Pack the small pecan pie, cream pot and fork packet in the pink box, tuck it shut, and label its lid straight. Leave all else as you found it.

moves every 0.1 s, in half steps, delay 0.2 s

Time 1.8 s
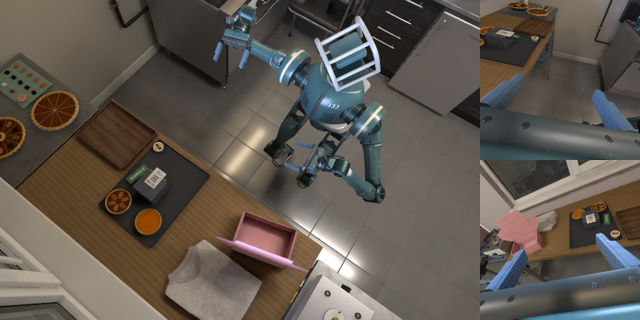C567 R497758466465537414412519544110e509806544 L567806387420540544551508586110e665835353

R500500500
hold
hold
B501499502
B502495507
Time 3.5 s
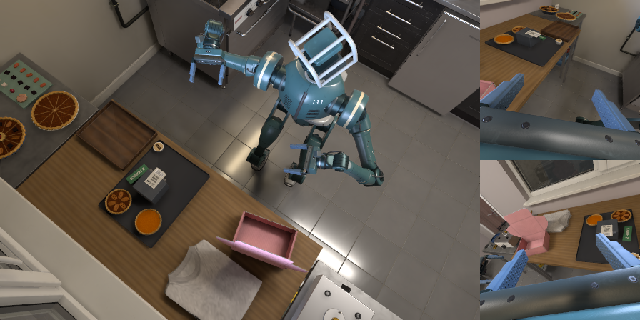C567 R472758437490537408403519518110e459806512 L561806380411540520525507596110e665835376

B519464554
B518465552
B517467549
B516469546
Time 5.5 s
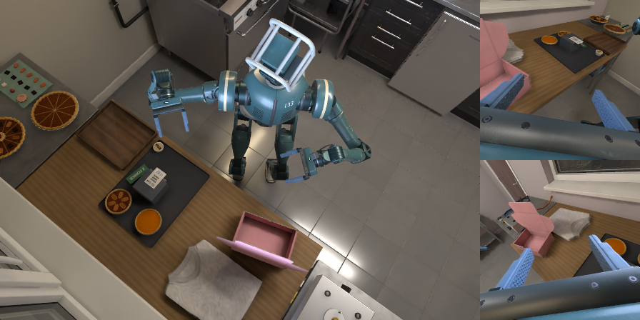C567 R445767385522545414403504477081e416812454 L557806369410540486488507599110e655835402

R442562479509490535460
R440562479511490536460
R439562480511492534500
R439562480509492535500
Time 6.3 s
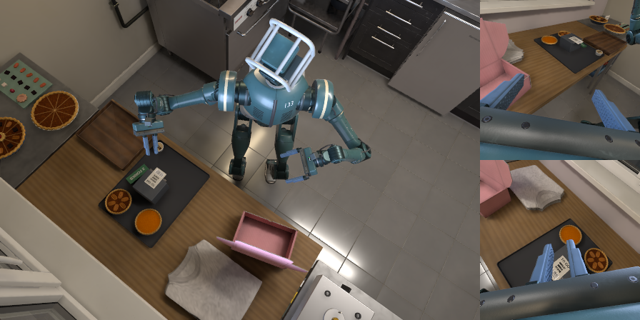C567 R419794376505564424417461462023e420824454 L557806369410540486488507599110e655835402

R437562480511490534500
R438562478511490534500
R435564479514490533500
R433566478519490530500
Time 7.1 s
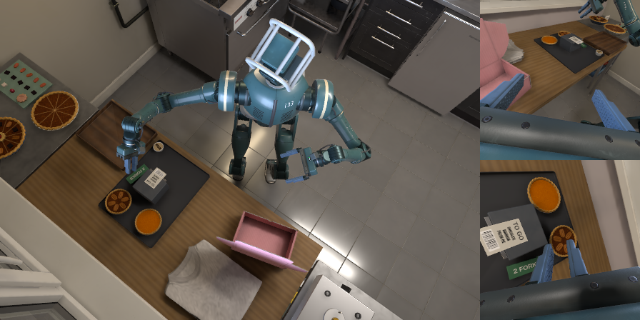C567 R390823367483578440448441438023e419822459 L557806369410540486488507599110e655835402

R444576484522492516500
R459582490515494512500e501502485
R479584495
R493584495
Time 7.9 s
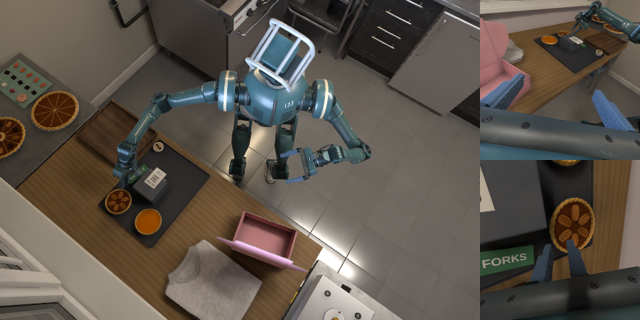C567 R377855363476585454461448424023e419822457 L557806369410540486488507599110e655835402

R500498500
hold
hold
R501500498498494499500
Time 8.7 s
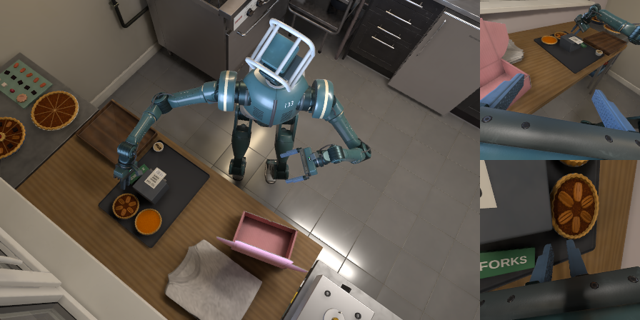C567 R378856362480585451468447422023e419822456 L557806369410540486488507599110e655835402

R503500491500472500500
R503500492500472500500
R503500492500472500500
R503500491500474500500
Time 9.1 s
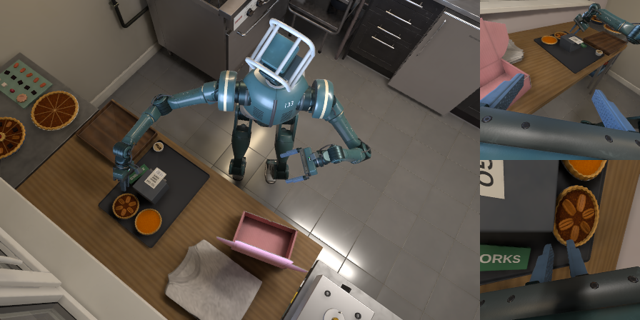C567 R378856360490585448484447417023e419822454 L557806369410540486488507599110e655835402

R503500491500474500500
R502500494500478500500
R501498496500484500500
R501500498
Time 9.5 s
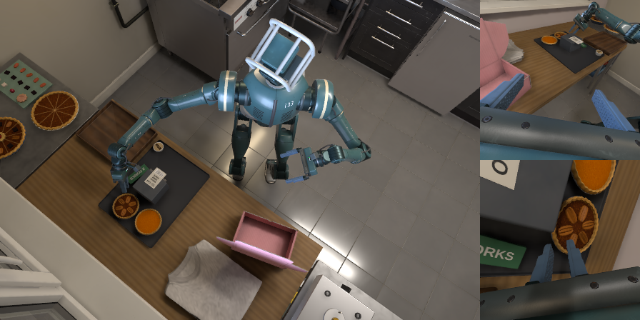C567 R379856358501585447500447415023e419822449 L557806369410540486488507599110e655835402

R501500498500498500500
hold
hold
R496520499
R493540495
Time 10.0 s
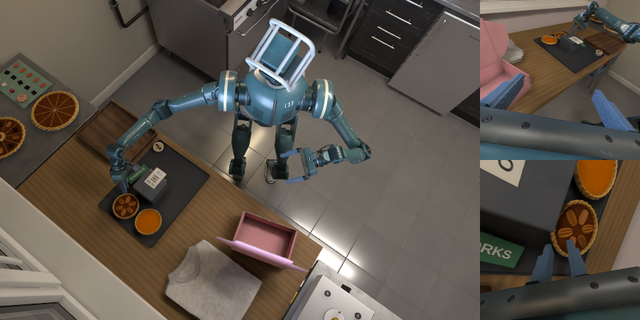C567 R379856358503585447503447415023e420822448 L557806369410540486488507599110e655835402

R493546489
R498536487499500502486
R500520489
hold
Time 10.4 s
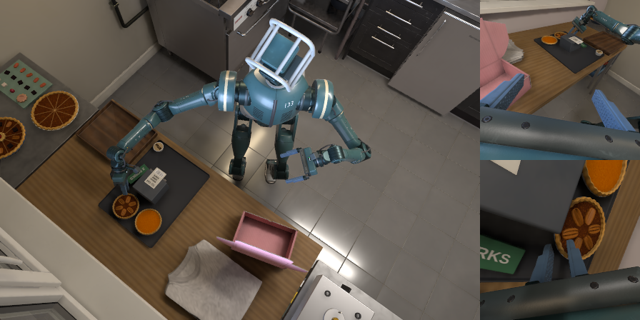C567 R378863356503585447503447415023e421825445 L557806369410540486488507599110e655835402

hold
R500502500500500500497
hold
hold
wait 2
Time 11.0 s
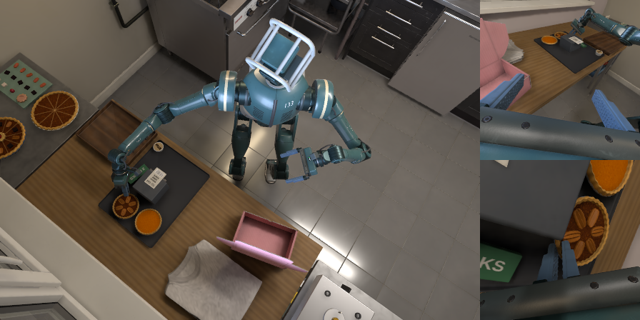C567 R378865355502585447504447415009e421826445 L557806369410540486488507599110e655835402

R500484500
R500464500
R499444497500500500500e496484494
R500432500e494482492
R503412499
R510400497498498499500
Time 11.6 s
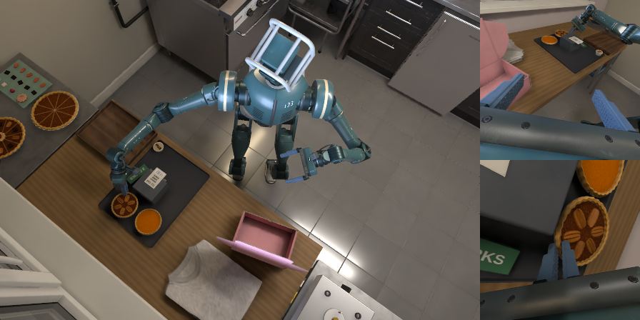C567 R378857355502585448504447415009e420822444 L557806369410540486488507599110e655835402

R539410491498492499500
R571432485498488499500
R596464481498484499500
R607488479500482500500e505518504
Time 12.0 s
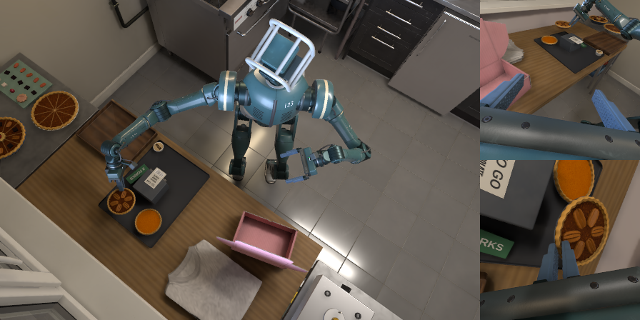C567 R384838354504585447507447415009e419817443 L557806369410540486488507599110e655835402

R612498476500480500500e508524494
R614500477499480497500
R614500479499480497500
R612500478498480499500
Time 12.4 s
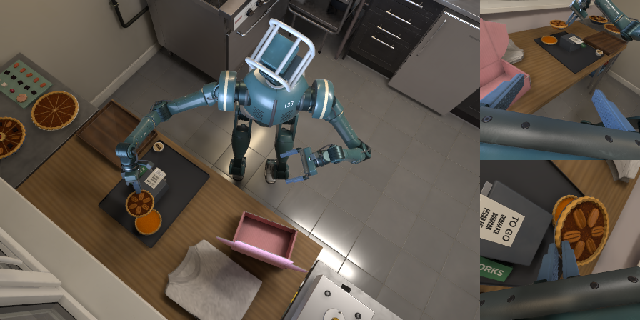C567 R407835350510585449518448417009e420821443 L557806369410540486488507599110e655835402

R612498478498480499500
R612498478499480497500e520522462
R612498478498480499500e524524456
R611498476500480500500e528522451
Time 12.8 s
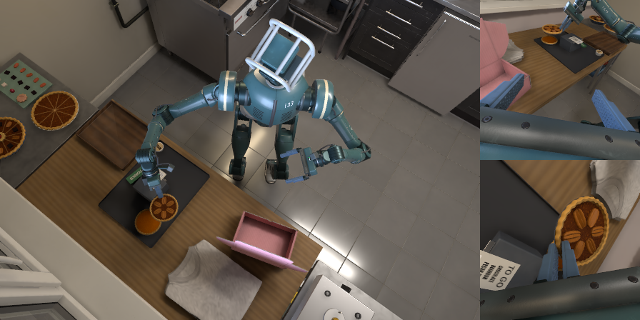C567 R431835345518585451530447420009e423825437 L557806369410541486488507599110e655835402

R611498474500478500500
R610498471498478499500
R609498469499480497500
R608498466499480497500
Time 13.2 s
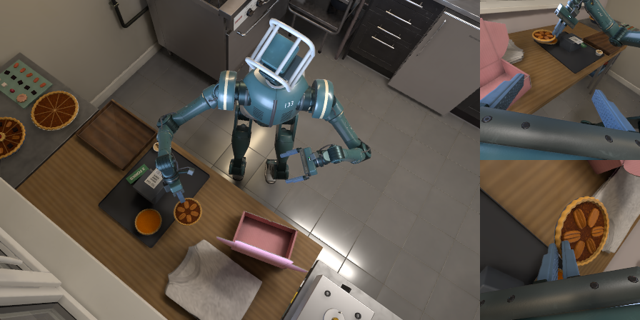C567 R455835339525585454542448426009e430829425 L557806369410540486488507599110e655835402

R606498463498480499500e552510436
R604498463498480499500
R605498461498478499500
R604498458498478499500
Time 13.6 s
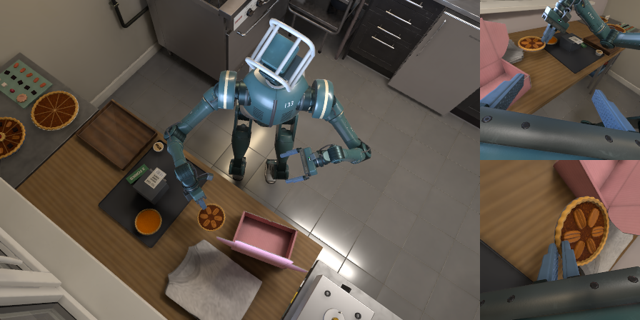C567 R478835332532585459553447433009e441830411 L557806369410541486488507599110e655835402

R603498456498480499500
R603498456498480499500e571488443
R603498456498480499500e577484445
R603498456501480498500e576478453
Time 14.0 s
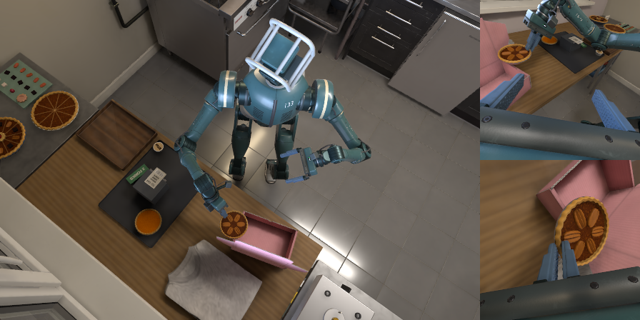C567 R501835322538585464562447442009e455828398 L557806369410541486488507599110e655835402

R600498457498480499500e577470455
R598498456498480499500e582466459
R596502458498480499500
R588508461498482499500
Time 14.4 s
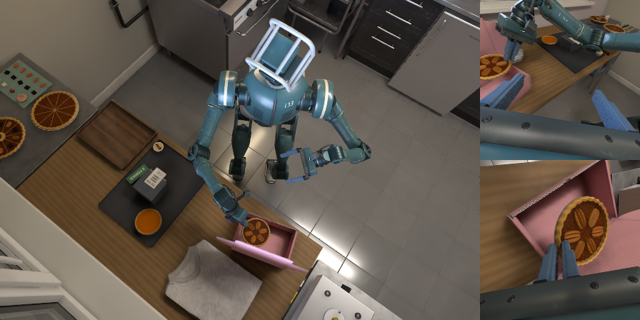C567 R523835313543585471571448453009e473821388 L557806369410541486488507599110e655835403

R556524475498488499500
R520536490
R499528497499500497500
hold
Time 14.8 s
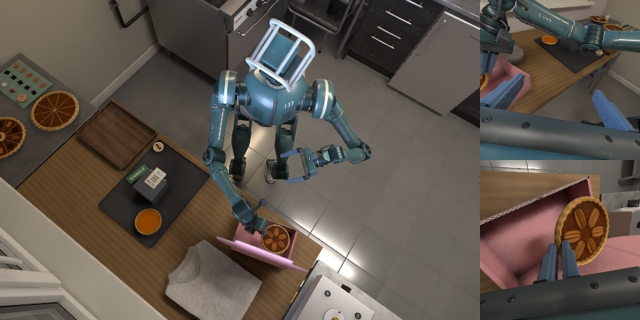C567 R539839306546585476576448461009e484817385 L557806369410540486488507599110e656835403

R500498500
hold
R500502500
R504520499
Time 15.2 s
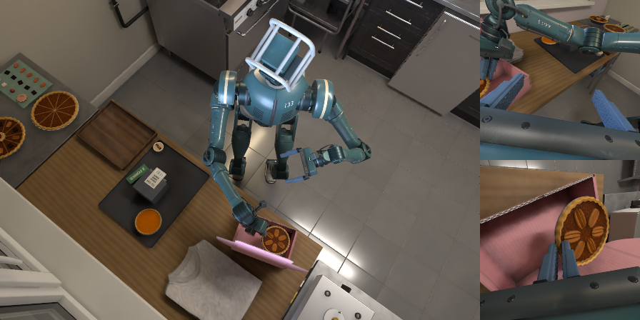C567 R539841306547585476575447461009e484818385 L557806369410540486488507599110e655835403

R509542499
R509568499
R504582499
R499578502
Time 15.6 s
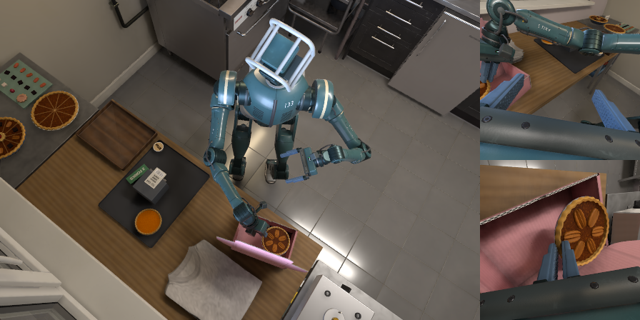C567 R540848306547585476575447461009e485822386 L557806369410540486488507599110e655835403

R499562502
R500544500e507524509
R500532500500500500512
R502516501
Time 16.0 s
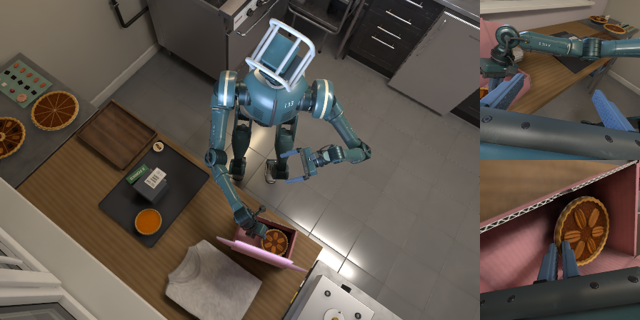C567 R540863306547585476575447461009e486828388 L557806369410540486488507599110e655835402

hold
hold
hold
hold
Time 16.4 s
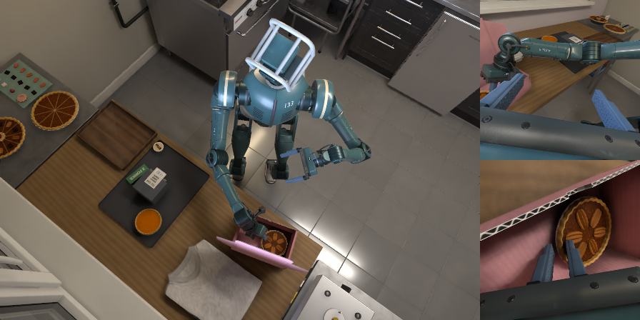C567 R540866306547585476575447461021e486829389 L557806369410540486488507599110e655835402

R493480502
R488456504
R492428504
R497410503
R500400500
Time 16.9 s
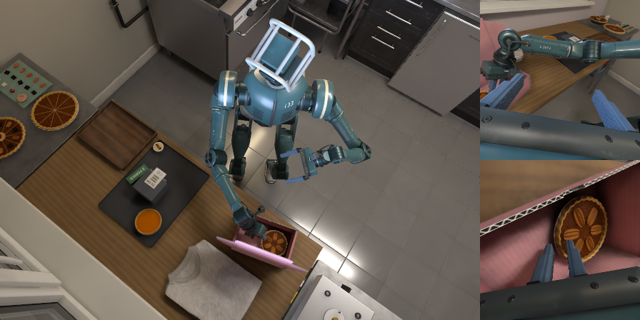C567 R539860307547585475575447461021e484826388 L557806369410540486488507599110e655835402

R500400500
R502418501
R500442500
R500472500e508488496
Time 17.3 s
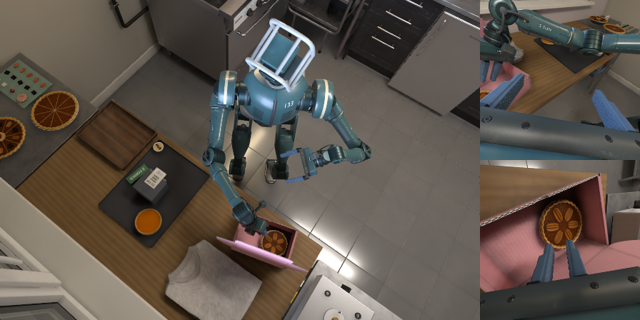C567 R539839307547585475575447461021e483816385 L557806369410540486488507599110e655835402

R500490500
hold
hold
B500499499
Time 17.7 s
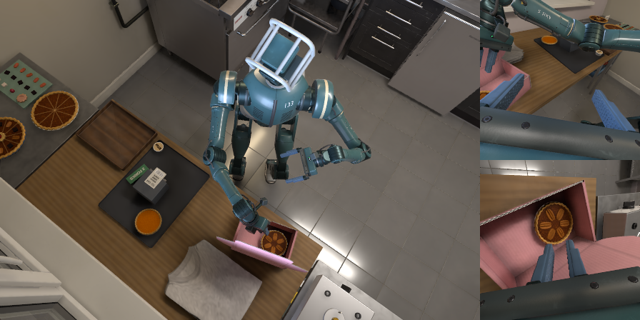C567 R539833307547585476575447461021e484814384 L557806369410540486488507599110e655835402

B500496497
B500492493
B499488489
B498484485
B498481481
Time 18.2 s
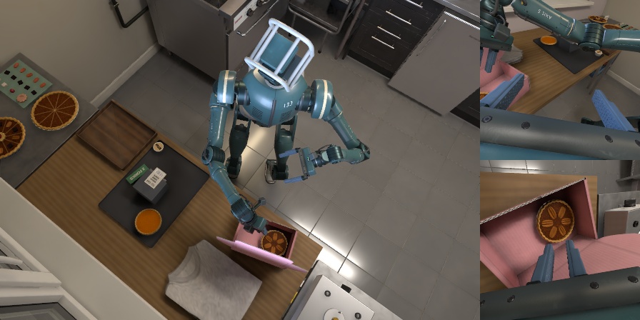C567 R534833307546585475575447460021e479814386 L554806369409540487489507599110e651835401

B498477478
B498474475
B497471472
B497469470
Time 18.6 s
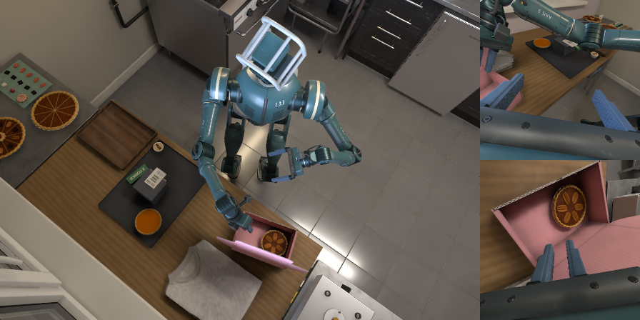C567 R516833310545585472572447456021e465814392 L539806371409540493495507600110e637835396

R500500500 B497466468
B496465466
B496463465
B496462464
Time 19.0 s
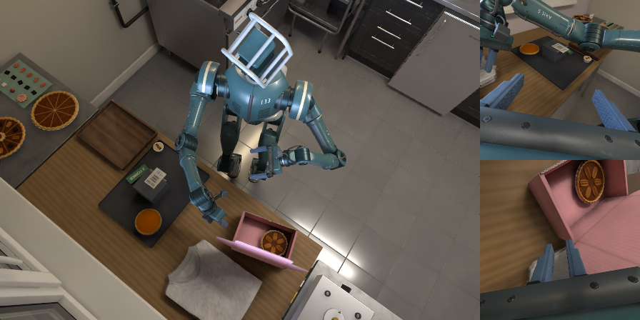C567 R488834317542585468568447449021e444814404 L516806375409540501504507600110e616835391

B496462463
B496462463
B496462463
R500500500 B496463464
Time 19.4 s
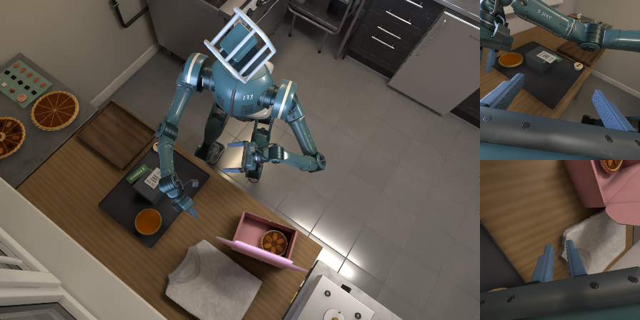C567 R455834328538585464562447442021e421814419 L490806383409541511515507599110e591835388

B496464465
B496465467
B497467469
B497470471
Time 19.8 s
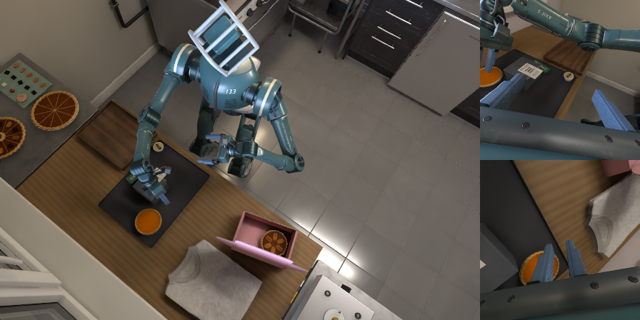C567 R425834343534585460555447436021e401814437 L465806393411540521526507596110e566835387

B497473474
B498476477
B498479480
B498483483
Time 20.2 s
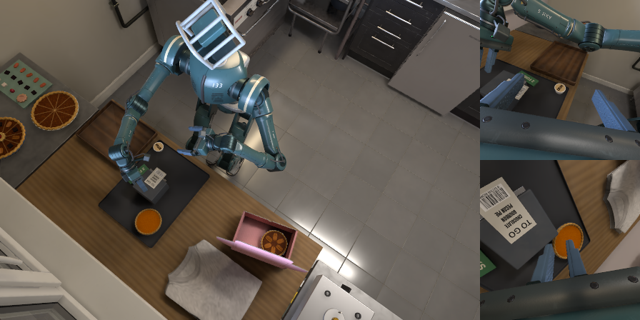C567 R402834356531585457550447431021e387814451 L447806403413541528534507594110e548835389

B499487486
B500490490
B500494495
hold
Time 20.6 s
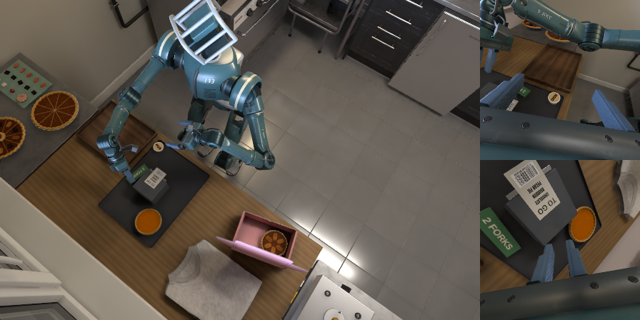C567 R390833365529585455546447429021e381814459 L437806409415541532538507592110e538835390

hold
hold
hold
hold
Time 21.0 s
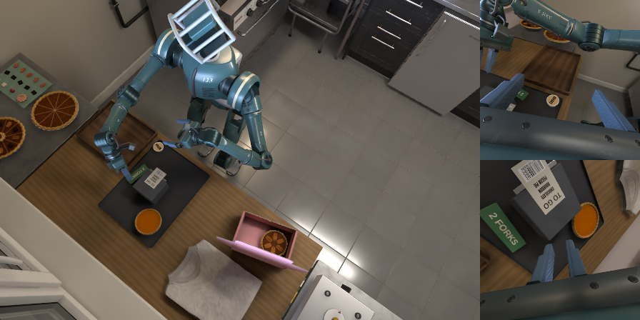C567 R389834365528585455546447429021e380814460 L436806410415540533539507592110e538835390

hold
R497500516499506496500 L485518505498500493460
R493502531497514490500 L471538511495502483460
R489504549495520483500 L453554517492504476463
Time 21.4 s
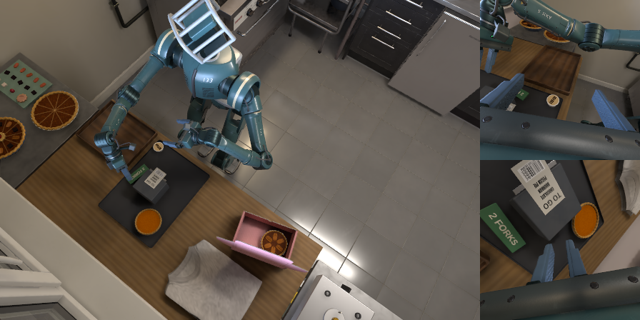C567 R389833366528585455545447428021e379816461 L436806410415541533539507592109e537835389

R487502561495524479500 L445568519489504471500
R485502567495528479500 L439576521491502467500
R486502569495528477500 L437580522489502466500
R486502569495528477500e480556569 L439580523489504466500
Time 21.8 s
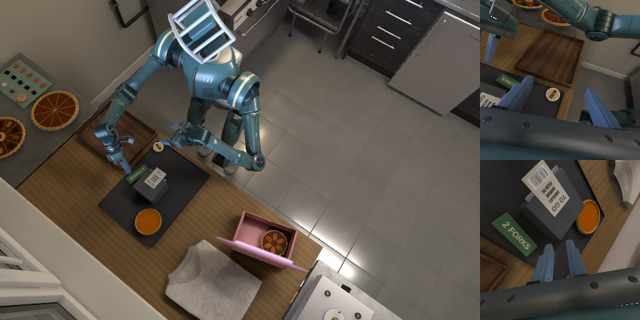C567 R386834377530579447526440425021e371828474 L425819414425558532543505590073e523833386

R484502569497528478500e486552569 L442580520490504469500
R485502567498528476500 L454582516492502474500
R485502567500528477500 L469586510493502483500
R485502567502528477500 L483586505497500490500
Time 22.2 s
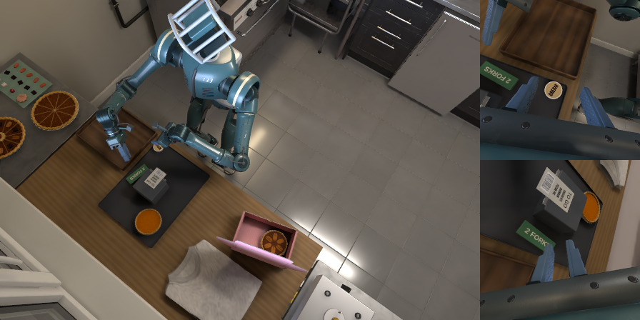C567 R383834392530573438499435424021e367839489 L412837418443577529546501589068e506832387

R485502567502528475500 L495582502
R485504567502528475500 L500566500500500500500
R483504566504526476500e504526561 L500548500
R483502566507526475500 L500526500
